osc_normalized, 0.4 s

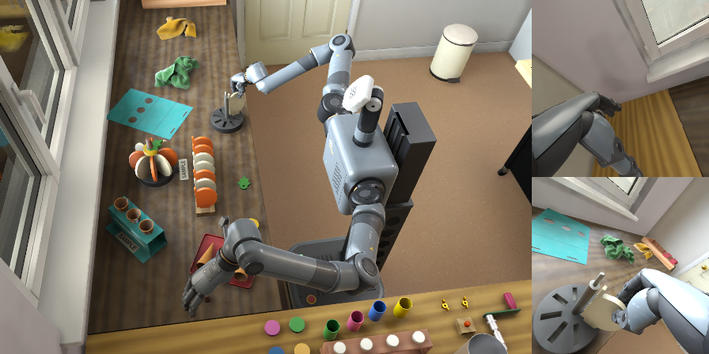R 394 -606 141, 5 -1 -100, 45 -89 3, 4, tips 17 37 123, 24 58 125, 6 57 124, -13 42 56. L 603 452 426, 0 0 -100, -91 -42 0, 96, tips 17 13 122, 29 -106 123, 6 -107 125, -18 -107 121. Base. Camera 566 969 1541, -12 -61 -78, -99 16 3

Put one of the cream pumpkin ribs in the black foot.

[0.000, -0.002, -0.056, 0.000, 0.000, 0.000, 1.00, 0.000, 0.000, 0.000, 0.000, 0.000, 0.000, 0.000, 0.000, 0.000, 0.000, 0.000, 0.000, 0.000, 0.000, 0.000, 0.000, 0.000, 0.000, -1.00, 0.000, 0.000, 0.000, 0.000, 0.000, 0.000, 0.000, 0.000, 0.000, 0.000, 0.000, 0.000, 0.000, 0.000, 0.000]
